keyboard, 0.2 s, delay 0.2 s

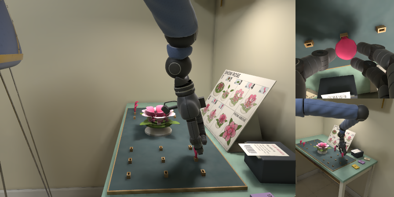R 162 298 606, 28 96 3, 21 -9 97, 30, tips 0 -27 176, 15 30 178, -15 22 176. Base. Camera 1174, 0 23 97, 100 2 0

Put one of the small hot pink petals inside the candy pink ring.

> r22 e3 x15
